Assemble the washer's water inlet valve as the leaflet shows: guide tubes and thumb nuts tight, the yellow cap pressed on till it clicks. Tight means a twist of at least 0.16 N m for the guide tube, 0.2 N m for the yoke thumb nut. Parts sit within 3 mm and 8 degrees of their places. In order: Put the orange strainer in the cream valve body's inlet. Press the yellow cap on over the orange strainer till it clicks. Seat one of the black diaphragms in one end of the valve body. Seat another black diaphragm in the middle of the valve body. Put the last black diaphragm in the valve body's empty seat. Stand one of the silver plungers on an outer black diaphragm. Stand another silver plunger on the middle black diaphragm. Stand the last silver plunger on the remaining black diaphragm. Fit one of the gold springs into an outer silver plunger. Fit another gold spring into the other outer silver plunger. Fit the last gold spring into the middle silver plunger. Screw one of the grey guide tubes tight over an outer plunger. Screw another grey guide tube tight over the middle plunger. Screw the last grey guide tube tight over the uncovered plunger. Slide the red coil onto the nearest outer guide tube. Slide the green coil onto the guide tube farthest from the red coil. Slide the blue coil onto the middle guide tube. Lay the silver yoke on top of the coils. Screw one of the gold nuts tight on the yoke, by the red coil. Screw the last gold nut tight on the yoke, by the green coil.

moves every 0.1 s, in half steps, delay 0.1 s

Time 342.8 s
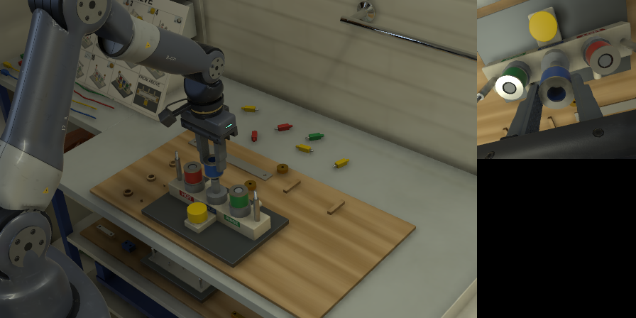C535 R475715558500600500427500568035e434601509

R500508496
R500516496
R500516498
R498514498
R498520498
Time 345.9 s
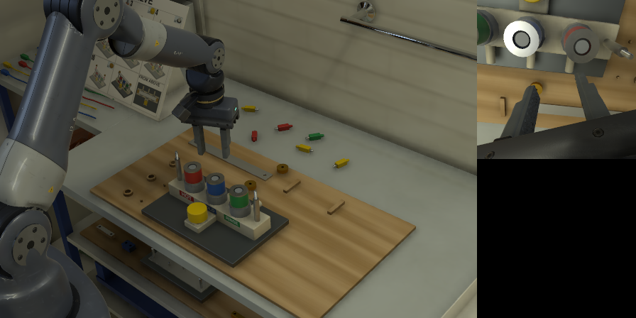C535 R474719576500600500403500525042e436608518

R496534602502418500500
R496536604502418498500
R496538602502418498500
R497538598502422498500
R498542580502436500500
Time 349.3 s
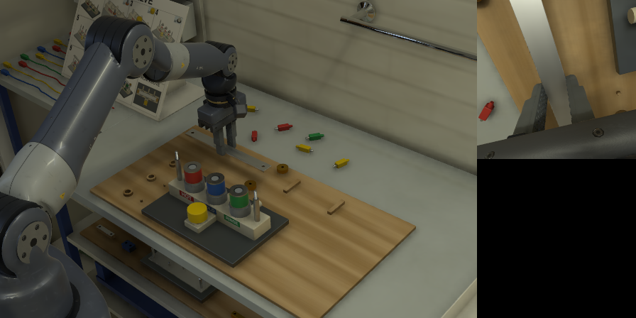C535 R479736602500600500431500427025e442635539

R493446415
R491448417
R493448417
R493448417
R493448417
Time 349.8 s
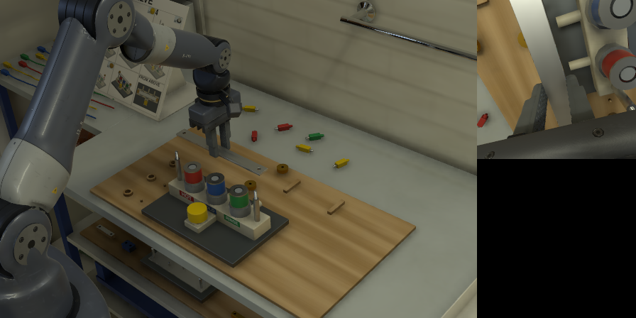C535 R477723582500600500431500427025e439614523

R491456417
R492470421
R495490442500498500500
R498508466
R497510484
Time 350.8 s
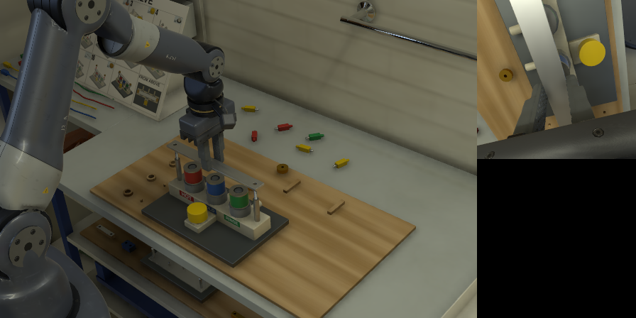C535 R475715558500600500432500427025e434601508

R500516498
R498514498
R498518498
R500520498
R500516498500500500500
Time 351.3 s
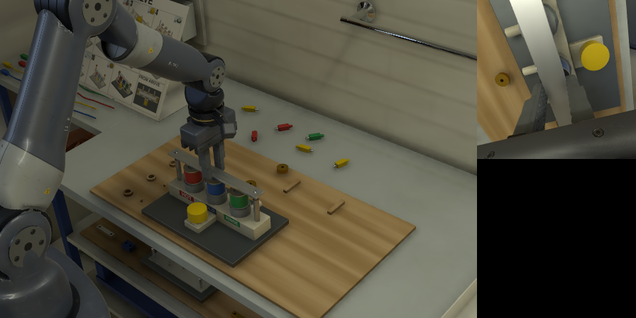C535 R474720558500600500432500427025e436603510

R500512498
hold
R500502498
hold
hold
R500500500500500500510
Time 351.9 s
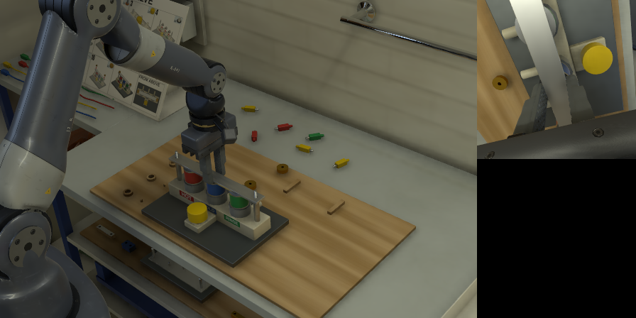C535 R475723558500600500432500427025e437604512

R500500500500500500509
hold
hold
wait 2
R500494498
R502488500
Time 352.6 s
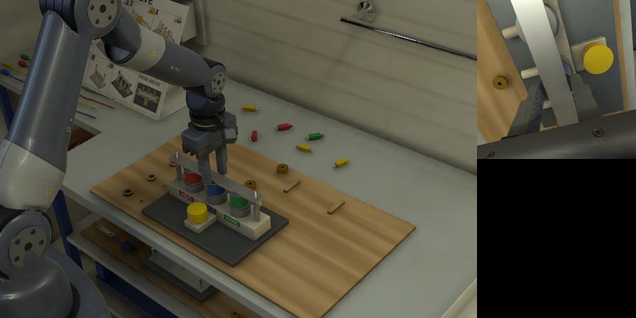C535 R475723558500600500432500427034e437604512

R509476511500498500500
R517470521500494500500
R532480540500490500500
R543498554500488500508
R545528555500488500500
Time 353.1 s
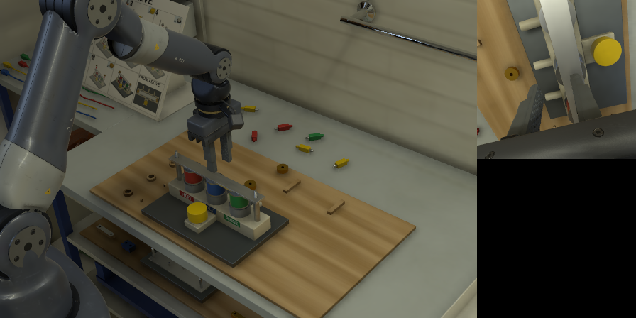C535 R479717563500600500435500424034e438606513

R541552550502488500500
R538568546502490498500
R532574540502490498500
R522568529
R515556517500496500500
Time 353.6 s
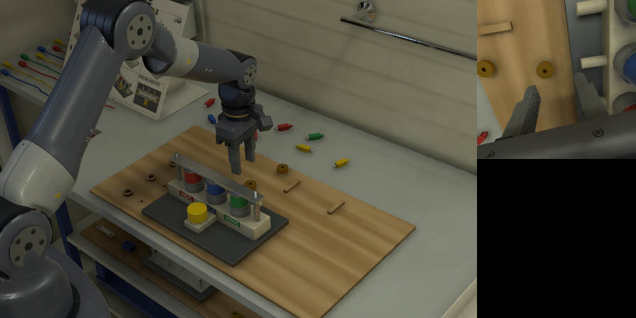C535 R490732577500600500444500417042e448622525

R508532506
hold
hold
hold
R498508500500490500495
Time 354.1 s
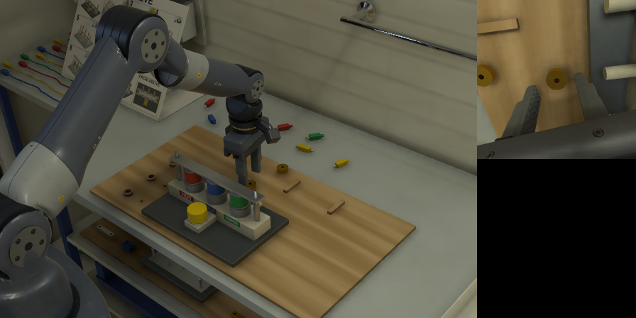C535 R492740580500600500445499416042e451629529

R498516500500482500500
R498520498502480498500
R498520496502480498500
R498516498500488500500
R500512498
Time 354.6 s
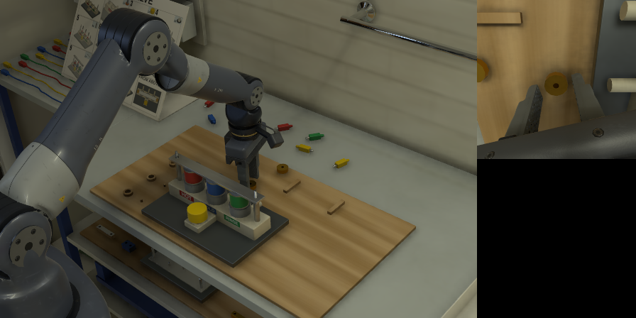C535 R492744580500600500458500409037e451631530

R500506498
hold
R500498498500500500463
hold
hold
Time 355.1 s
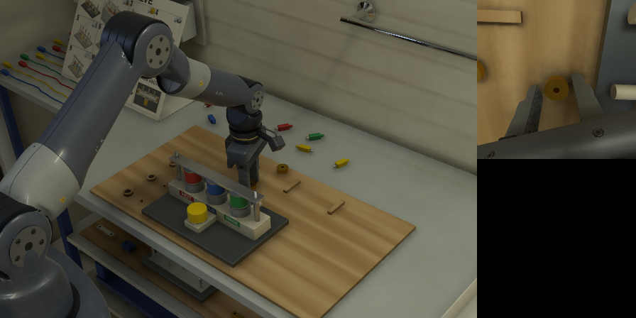C535 R492746580500600500459500409035e452632530

hold
hold
hold
R498488498
R496472500
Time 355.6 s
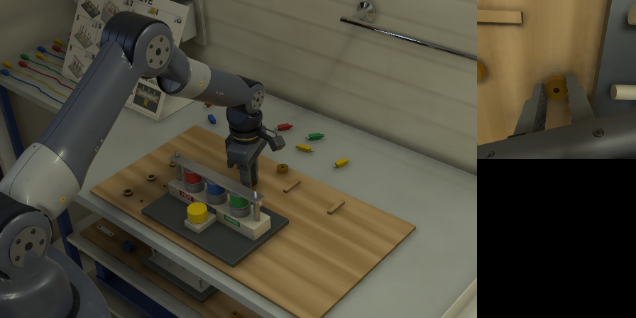C535 R492746580500600500459500409025e452632530

R486448499
R472432496502502500500
R454426493
R442428493500502500500
R438430493498504500500
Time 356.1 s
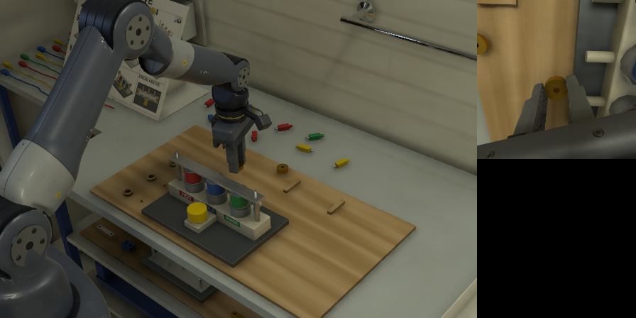C535 R484730579500600501458501409025e446621526

R434430492
R430436492500504502500
R428440492500504502500
R426444494500504502500
R428450492500504500500
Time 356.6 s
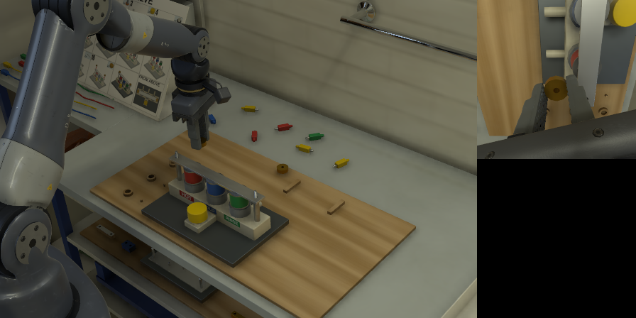C535 R466713578500600500455500411025e432607519

R442470493500504500500
R460490494
R480500497
hold
hold
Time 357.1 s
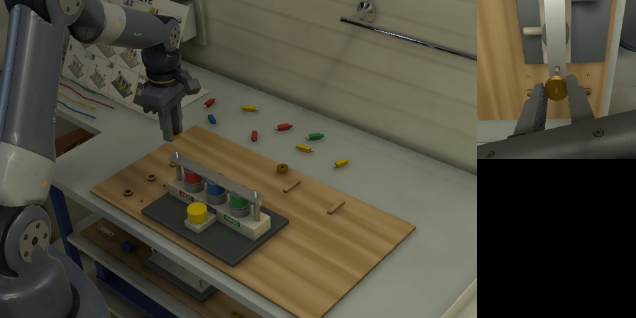C535 R454708577500600500453500412025e424601515

hold
R502516496
R502530496
R500532498
R500526498
R500520498
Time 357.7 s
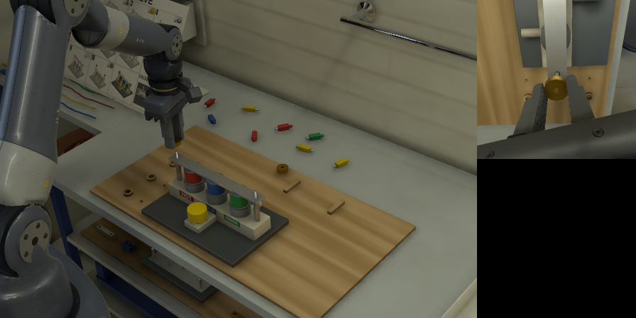C535 R454713577500600500453500412025e425603517

R500516498
R500516498
R500516498
hold
hold
